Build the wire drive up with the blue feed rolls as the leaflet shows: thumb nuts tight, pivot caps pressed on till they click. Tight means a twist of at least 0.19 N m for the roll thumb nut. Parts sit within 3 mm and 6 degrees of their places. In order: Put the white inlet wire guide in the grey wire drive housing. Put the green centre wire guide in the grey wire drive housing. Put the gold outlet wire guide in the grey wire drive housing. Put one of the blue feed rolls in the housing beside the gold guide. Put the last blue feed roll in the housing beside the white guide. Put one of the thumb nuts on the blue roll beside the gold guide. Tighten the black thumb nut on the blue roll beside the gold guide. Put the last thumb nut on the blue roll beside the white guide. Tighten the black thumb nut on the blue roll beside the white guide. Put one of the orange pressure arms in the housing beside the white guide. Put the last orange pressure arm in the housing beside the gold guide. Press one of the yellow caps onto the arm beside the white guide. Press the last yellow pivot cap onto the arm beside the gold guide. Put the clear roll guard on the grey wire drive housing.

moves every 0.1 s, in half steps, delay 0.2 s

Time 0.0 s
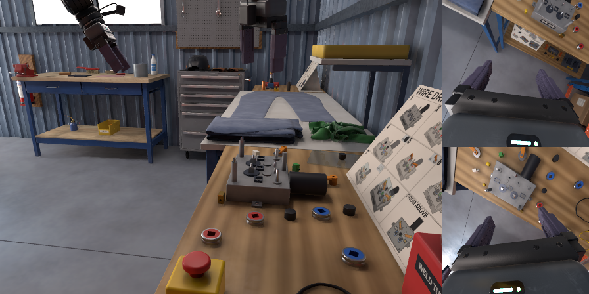C518 R520514422505599516550512414094e547402358 L426520484550587500509495401094e319459466

hold
R500494500 L500494500
R500482500e500482500 L500482500e500482500
R500470500e502470502 L500470500e500468500
R500468502e502468502 L500468502e500466498
R500480500e500480500 L500480500e500478500
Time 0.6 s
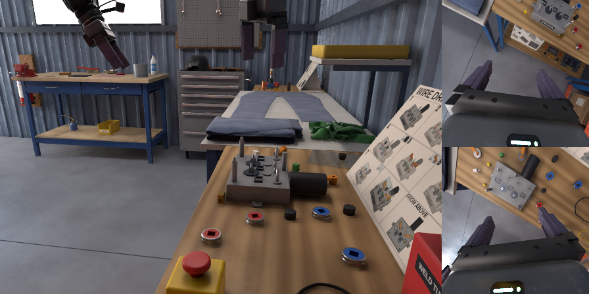C518 R520510422505599516550512414094e547398358 L426516484550586500509495401094e319455466

Re500492500
hold
hold
R494502513504494501500 L513504506501490492500
R485506530510488500500 L525508517505476483500
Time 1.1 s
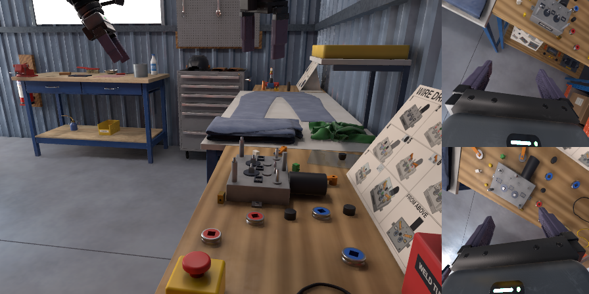C518 R520507422505599516550512414094e547396358 L426513484550587500509495401094e319452466

R475510550516482499500 L524514535507458475500
R466514567523476498500 L513520553508440469500
R457516580525472496500 L477532563507426475500
R455518583527472495500 L440544560501420482500
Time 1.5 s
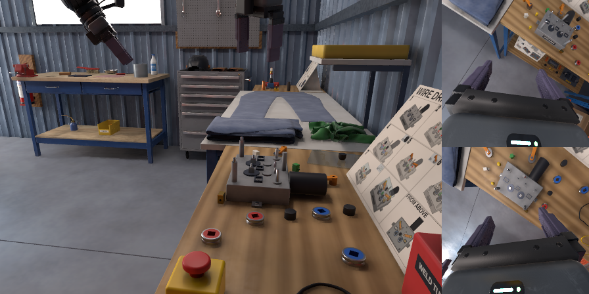C518 R516509431503597526559519422094e549402361 L430516489560578516532495405094e314461459

R452518587530474493500 L416548550497426491500
R452518585530476489500 L402550535494434499500
R452520585531478485500 L399550521493442503500
R451522583529482483500 L397552508493448505500
